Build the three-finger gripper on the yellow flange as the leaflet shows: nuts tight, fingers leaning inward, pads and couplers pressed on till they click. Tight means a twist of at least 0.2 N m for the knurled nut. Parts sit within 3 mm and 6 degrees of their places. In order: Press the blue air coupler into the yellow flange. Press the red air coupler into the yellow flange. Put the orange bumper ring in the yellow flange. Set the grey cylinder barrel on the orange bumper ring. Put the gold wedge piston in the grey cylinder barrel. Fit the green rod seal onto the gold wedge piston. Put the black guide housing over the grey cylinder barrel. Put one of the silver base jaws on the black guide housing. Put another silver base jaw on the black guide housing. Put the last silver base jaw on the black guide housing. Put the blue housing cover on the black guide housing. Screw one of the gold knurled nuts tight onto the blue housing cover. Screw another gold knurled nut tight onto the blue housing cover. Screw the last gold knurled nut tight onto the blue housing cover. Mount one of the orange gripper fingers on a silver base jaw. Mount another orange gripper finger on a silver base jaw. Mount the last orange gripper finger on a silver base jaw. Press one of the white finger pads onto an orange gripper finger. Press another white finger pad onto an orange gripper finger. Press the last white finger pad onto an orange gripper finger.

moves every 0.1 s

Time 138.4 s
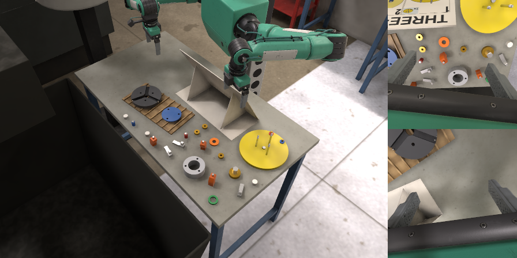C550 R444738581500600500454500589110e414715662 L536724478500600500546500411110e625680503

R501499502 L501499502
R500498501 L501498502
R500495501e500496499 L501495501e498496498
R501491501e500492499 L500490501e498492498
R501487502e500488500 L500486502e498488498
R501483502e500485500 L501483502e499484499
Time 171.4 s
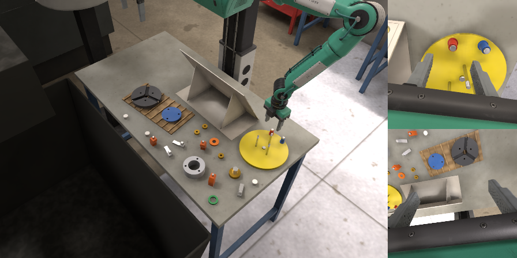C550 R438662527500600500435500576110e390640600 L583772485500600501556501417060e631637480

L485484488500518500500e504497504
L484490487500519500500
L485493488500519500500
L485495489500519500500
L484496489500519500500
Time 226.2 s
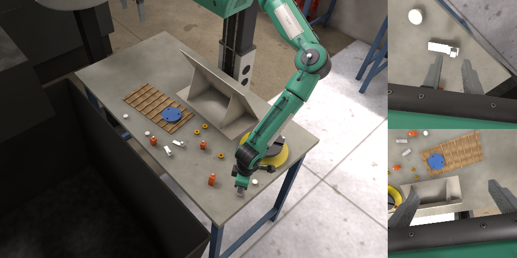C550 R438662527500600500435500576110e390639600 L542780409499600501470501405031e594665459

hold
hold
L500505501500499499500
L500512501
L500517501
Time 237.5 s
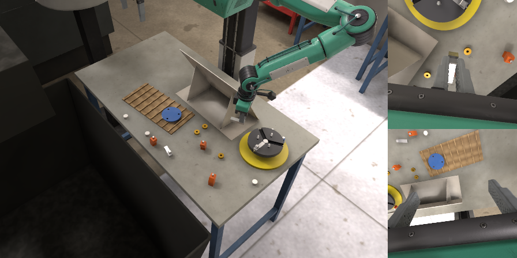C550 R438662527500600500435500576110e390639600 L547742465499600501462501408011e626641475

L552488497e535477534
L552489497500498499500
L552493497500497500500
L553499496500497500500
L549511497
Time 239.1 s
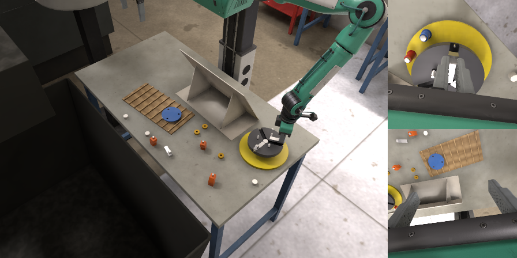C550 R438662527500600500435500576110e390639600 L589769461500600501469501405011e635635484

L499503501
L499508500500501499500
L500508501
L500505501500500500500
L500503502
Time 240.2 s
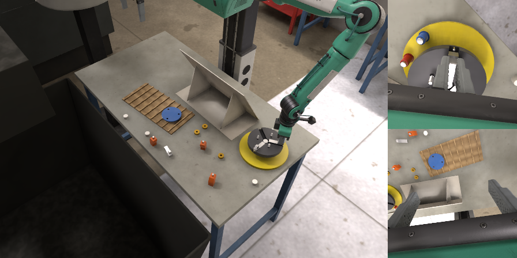C550 R438662527500600500435500576110e390639600 L588774461500600501468501405011e632638480

L500505502
L500503502
hold
hold
hold
hold
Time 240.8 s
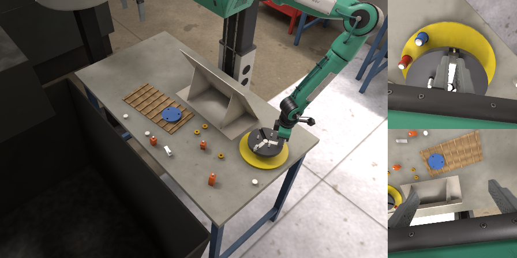C550 R438662527500600500435500576110e390639600 L588775461500600501468501405011e631639479

L500499501500500500514
L500499501500500500511
hold
hold
L500492502
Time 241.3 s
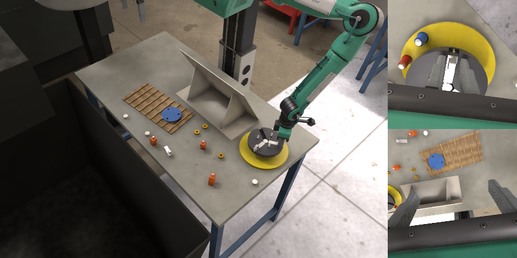C550 R438662527500600500435500576110e390640600 L588775461500600501468501405022e631639479

L500480502
L494472501500501500508
L483472502
L468478501500503500500
L454486500500506500500
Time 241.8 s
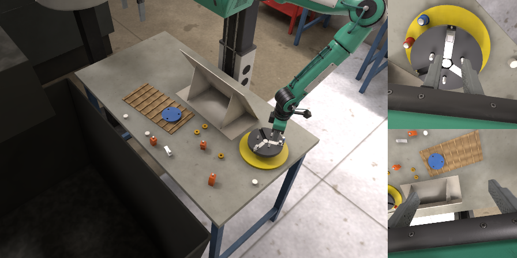C550 R438662527500600499435500576110e390639600 L579763461500600501465501406030e634635483

L446494499500509500500
L444499500500510500500
L445502500500511500500
L446502501500511500500
L446502501499511500500
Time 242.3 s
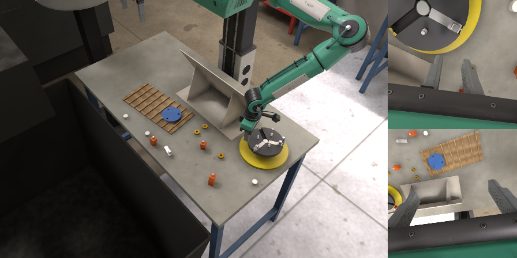C550 R438662527500600500435500576110e390639600 L550764460501600501448502415030e621646471

L445502501499511500500e461520475
L444503500500511500500
L444502499500511501500
L446503501500511501500
L446503500499511500500
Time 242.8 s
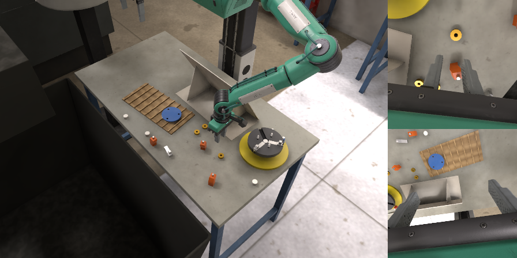C550 R438662527500600500435500576110e390639600 L520766460500600501431501427030e600657460

L445502500499511500500
L445502501500511500500
L446503501500511500500
L445503500500511501500e448510493
L446504500500511501500
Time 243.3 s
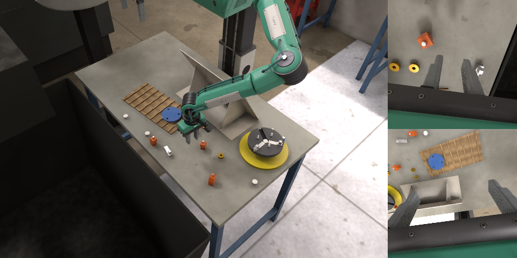C550 R438662527500600500435500576110e390639600 L491768459500600501418501443030e574664454

L446507500499510500500
L451512501499508500500
L458517501499506501500
L471520501
L486521501
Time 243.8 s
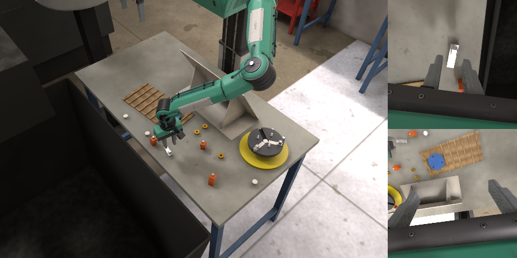C550 R438662527500600500435500576110e390639600 L469777459500600501412501453030e550672456

L497516501
hold
L501500501
L501499501500501500500
hold
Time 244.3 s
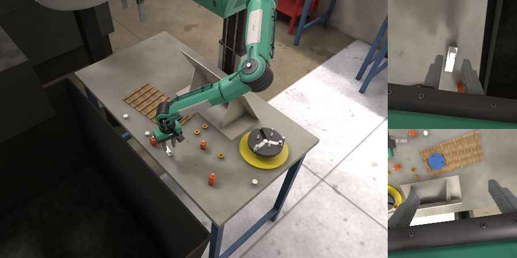C550 R438662527500600500435500576110e390639600 L469780459500600501412500453030e548675457

hold
hold
L500505502
L500511502500499500500
L500516502
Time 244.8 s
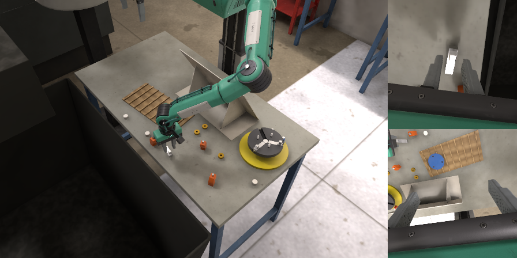C550 R438662527500600500435500576110e390639600 L469784459500600501412501453030e547677458

L500516500
L500514501499500500500
L500510501e491504503
L500505502e493502502
hold
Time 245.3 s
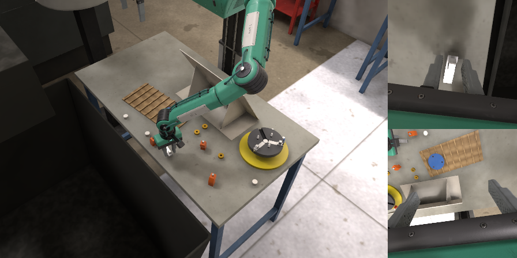C550 R438662527500600500435500576110e390639600 L469790459500600500412500452030e545680460

hold
L501498501500500500470
hold
hold
hold
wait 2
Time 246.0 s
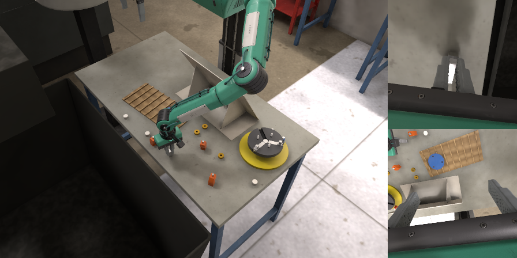C550 R438662527500600500435500576110e390639600 L469790459500600500412500452011e545680460

L501486501
L505473501500498500500
L516467500500493500500
L527470500500488500500
L529476498500484500500
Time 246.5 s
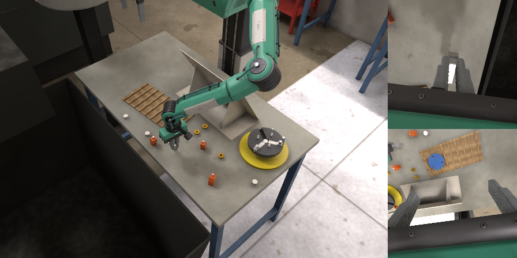C550 R438662527500600500435500576110e390639600 L476777458500600500419500442011e554673456

L527482499500482500500
L524487499500481500500e521490497
L522489499500481500500
L522490499501481500500
L523490500501481499500
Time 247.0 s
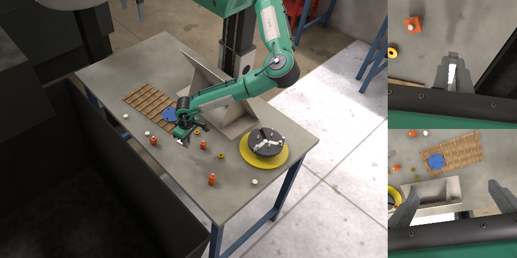C550 R438662527500600500435500576110e390639600 L489771456500600501444500417011e568668455

L523490499500481499500
L523491499500482500500
L524492499500482500500
L523491500500481500500
L523491500500481500500
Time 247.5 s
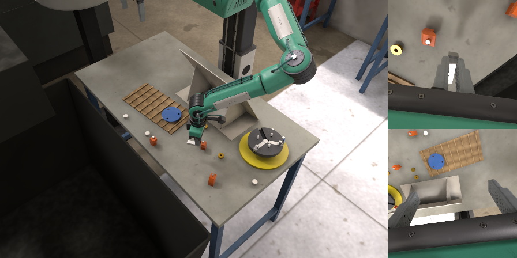C550 R438662527500600500435500576110e390639600 L501767455500600500476500403011e581665456

L523491499500481500500
L523491499500481500500
L523491499500482500500
L523492500500482500500
L523492501500481500500
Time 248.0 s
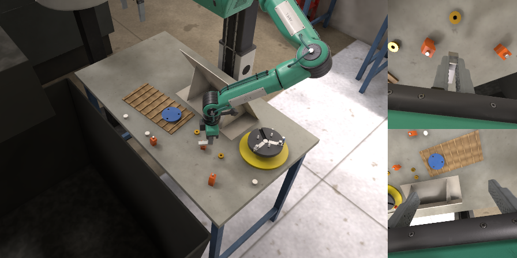C550 R438662527500600500435500576110e390639600 L514763454500600501510501401011e593660458

L523491501500481500500
L524491501500481500500
L524492501500481499500
L523493502500482499500
L523493503500482500500
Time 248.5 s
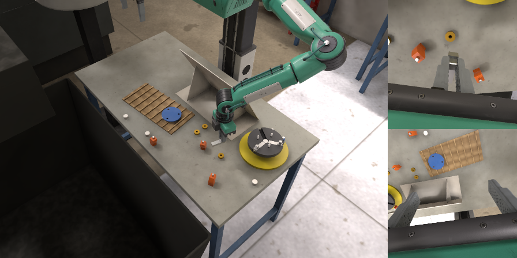C550 R438662527500600500435500576110e390639600 L526759454501600501544500410011e604656462

L523493505500481500500
L524493506500481500500
L523493506500482500500
L523494507500481500500
L523495508500481500500
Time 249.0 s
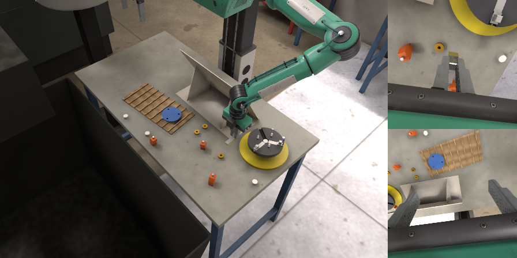C550 R438662527500600500435500576110e390639600 L538756457500600501572500431011e615650467

L523495509499481500500
L522495511499482500500
L522496513500482500500
L522497513500481500500
L520498514500481500500
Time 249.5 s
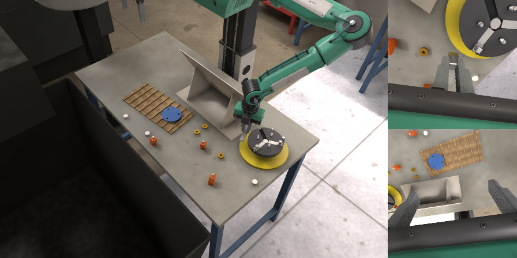C550 R438662527500600500435500576110e390639600 L550755462500600500592500460011e623644473

L519499516500481500500
L518499517500482500500
L518499517500482500500
L518500518500481500500
L519502519500481500500e510495509
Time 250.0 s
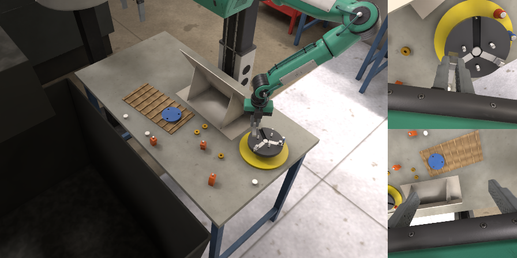C550 R438662527500600500435500576110e390639600 L560755471500600501600500494011e629639478

L520504521500481500500
L522508523500482500500
L522516522500486500500
L519523519500490500500
L511524512
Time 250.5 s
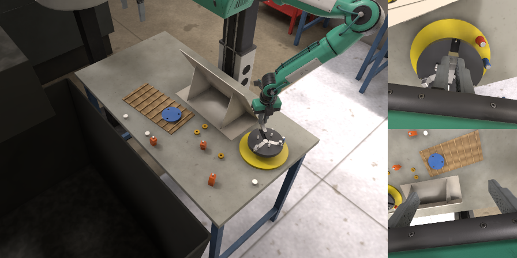C550 R438662527500600499435500576110e390640600 L570764481500600501598500520011e631637480

L504521505500498500500
L501512502
hold
hold
hold
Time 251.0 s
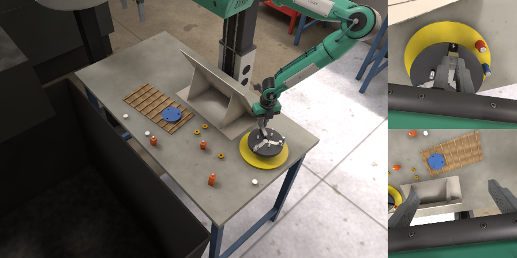C550 R438662527500600500435500576110e390640600 L571769481500600501598500521011e629640477

L500503501
L499508501499501500500
L499508501
L500505501
L501503501
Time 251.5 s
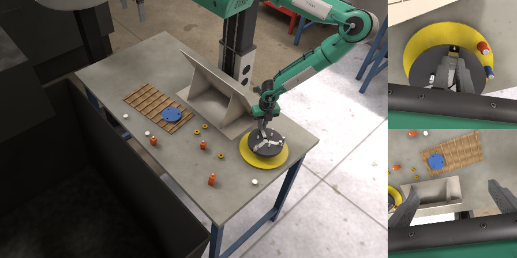C550 R438662527500600500435500576110e390640600 L571772481500600500598500520011e627643476

L501502502
hold
hold
hold
L500502501
L500505502
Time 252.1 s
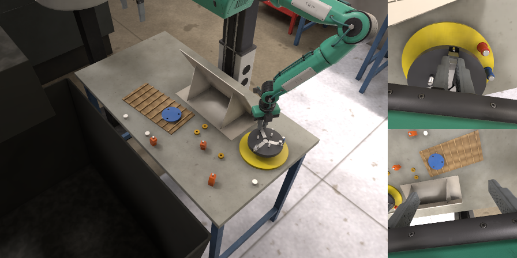C550 R438662527500600500435500576110e390640600 L571774481500600500598500520011e626643475

L500505502
L500503501
L500501501
hold
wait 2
L500499501500500500515
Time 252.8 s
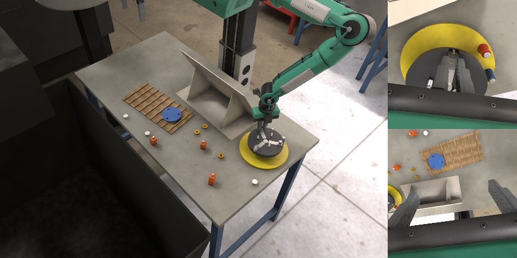C550 R438662527500600500435500576110e390640600 L571775481500600500598500520011e625645474

L500499501500500500511
hold
hold
L500497502
L500486502
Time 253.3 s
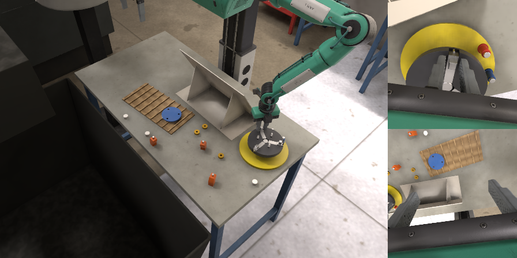C550 R438662527500600500435500576110e390640600 L571775481500600501598500520022e625645474

L499473500500500500540
L493464495500501500540
L485461488500502500540
L475466478500504500540
L467475471500507500540
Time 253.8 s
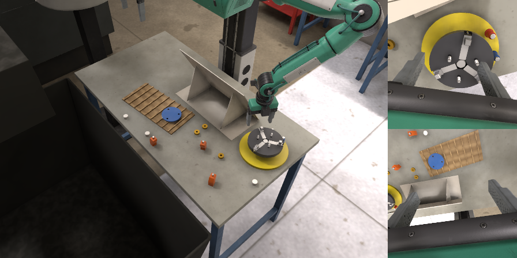C550 R438662527500600499435500576110e390640600 L563757474500600500599500515095e631637480

L460484471500509500525
L456489477500509500500
L451494491500509500500
L449499505500510500500e465524474
L449503516499510500500e460523474
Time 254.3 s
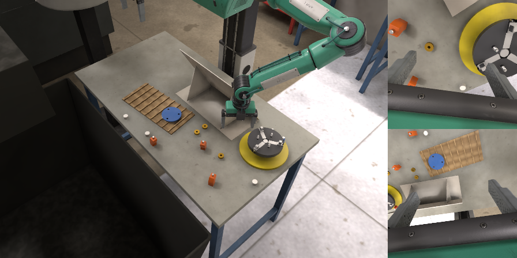C550 R438662527500600500435500576110e390640600 L538754467500600501600500498110e619648470

L451505522499510501500
L453507529500510501500
L455508532500510500500
L457509533500510500500
L458509534500510500500e451525487
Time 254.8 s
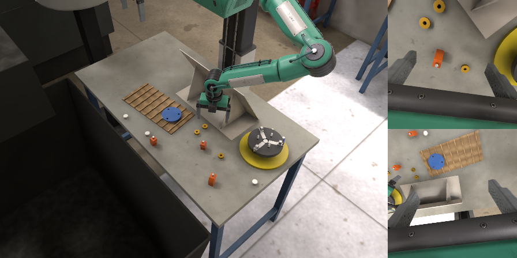C550 R438662527500600500435500576110e390639600 L514759482500600501598500479110e596661459

L458509534500510500500e449523489
L457509534500510500500e446524493
L457509534500510501500e447524497
L458509534500510501500e448522500
L458509534500510500500e446521503
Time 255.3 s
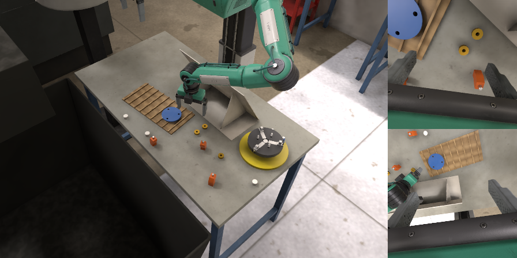C550 R438662527500600500435500576110e390639600 L491764500500600501592500461110e569673456

L458510533500510500500e446521507
L458513533500509501500e447521511
L460516532500508501500
L466520528500506500500
L474524522500504500500
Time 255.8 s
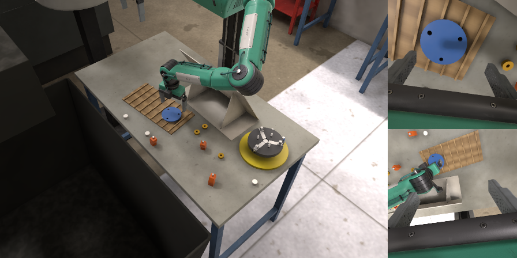C550 R438662527500600500435500576110e390639600 L470773515500600501586500449110e542684462

L485523513
L494519506
L500511502
hold
hold
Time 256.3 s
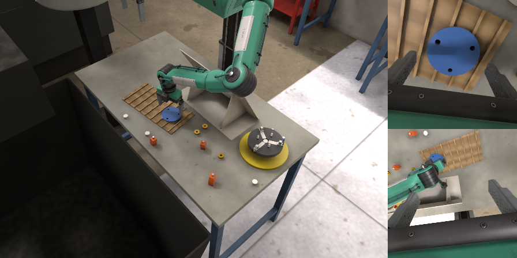C550 R438662527500600500435500576110e390639600 L468780518500600501585501448110e537690466

L500499501
L500501501
L500510500499500500500e496502502
L501519500
L501521501
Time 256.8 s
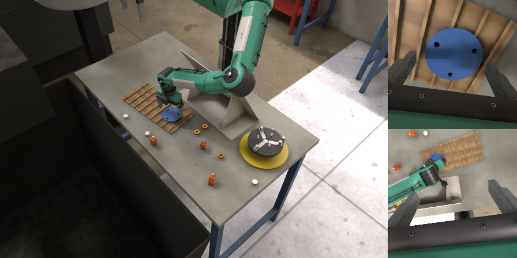C550 R438662527500600500435500576110e390639600 L467786517500600500585500448110e536691467

L502518501
L501510500
L501503501
hold
L501499501500500501460
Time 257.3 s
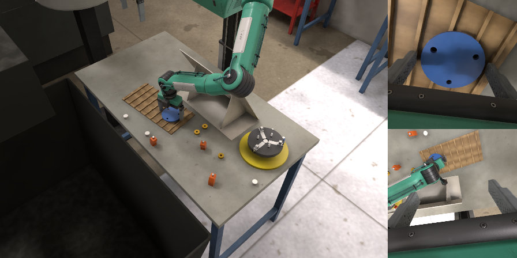C550 R438662527500600500435500576110e390639600 L468790517500600500585500448108e536694469

L500499501500500501460
L500499501500500500460
L500499501500500500490
L501499501500500500490
L501499501500500500490
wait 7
L501500501
hold
hold
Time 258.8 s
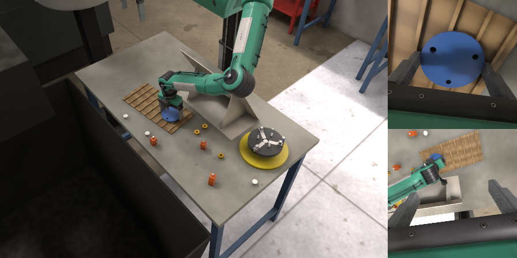C550 R438662527500600499435500576110e390639600 L468790517499600501585501448097e537694469

L502487500
L505475498
L514468489500499500500e515479484
L526468480500497500500e527476481
L534472474500494500500e539476481
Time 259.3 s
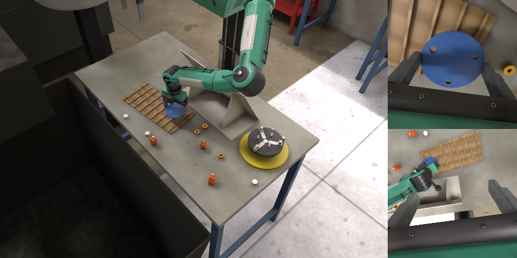C550 R437662527500600499435500576110e390639600 L475777511499600500587501450097e544686463

L539478471500492500500e545478484
L541482469500491500500e547478488
L541484468500491499500e548478491
L541485468500490499500e548477494
L541485469500490500500e548476497
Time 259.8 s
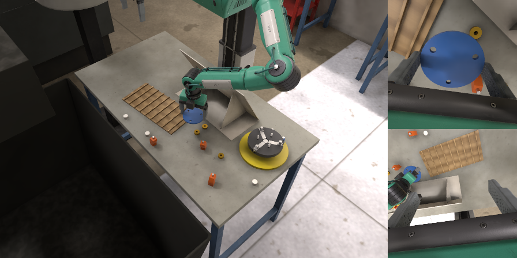C550 R438662527500600500435500576110e390639600 L497768494499600501594501466097e570674457

L541485469500490500500
L542485469500490500500
L542486469500490500500
L542486468500491499500
L541485468500491499500
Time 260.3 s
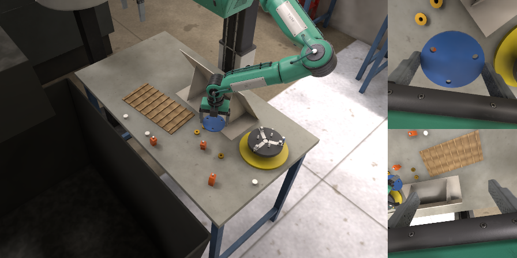C550 R438662527500600500435500576110e390639600 L519761476499600501599501483097e597661460

L541485469499490500500
L542486471499490500500
L544487472500490500500
L546488475500490500500
L548489479500490499500
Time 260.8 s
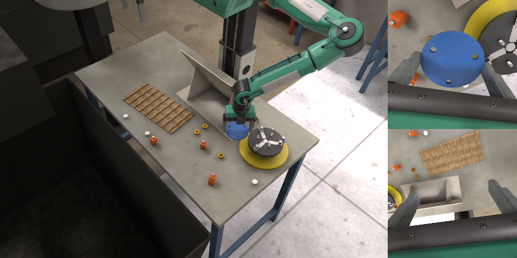C550 R438662527500600500435500576110e390639600 L543755461499600501600501502097e618648469

L550493487500491499500
L551497496500491500500
L551504509499491500500
L547511520500492499500e519487518
L537519521500494499500
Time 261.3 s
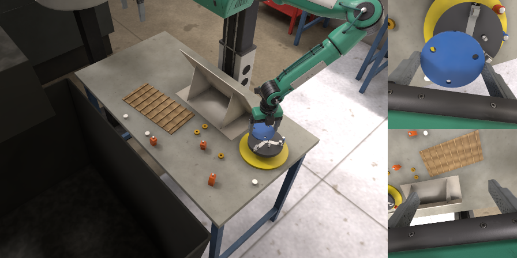C550 R438662527500600500435500576110e390640600 L568757463500600501598500518097e632637481

L527525516500496500500
L516525510
L506520504
L501511502
hold
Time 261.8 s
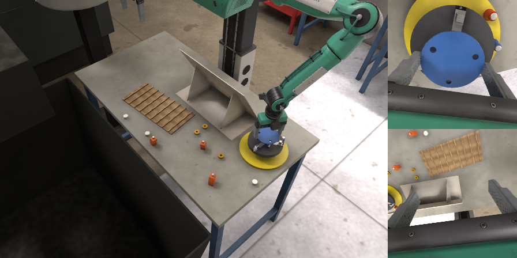C550 R438662526500600500435500576110e390640600 L574768466500600501598500520097e630639479

hold
hold
hold
hold
L499499500
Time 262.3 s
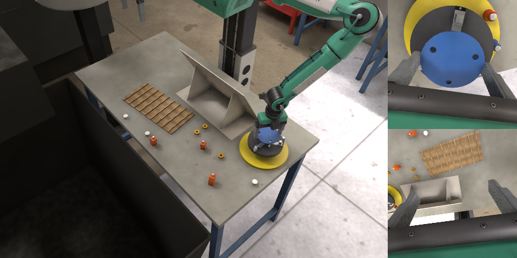C550 R438662527500600500435500576110e390640600 L574767466500600501598500520097e630639479

hold
hold
hold
L500504502
L500509501
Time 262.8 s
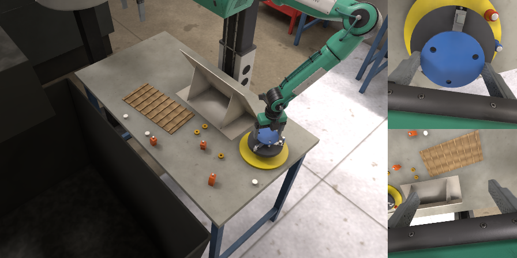C550 R438662527500600500435500576110e390640600 L574769466500600501598500520097e630639478

L500508501
L500505501
L500503502
L500503502
L500505502
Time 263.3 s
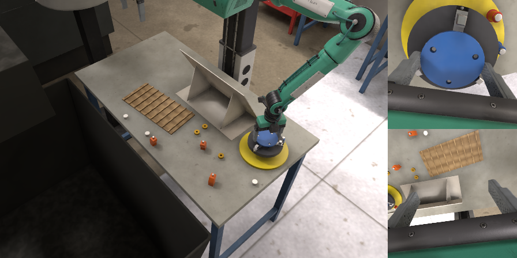C550 R438662527500600500435500576110e390640600 L574772466500600501598500520097e628641477

L500506501
L500504501
hold
hold
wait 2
L501500502
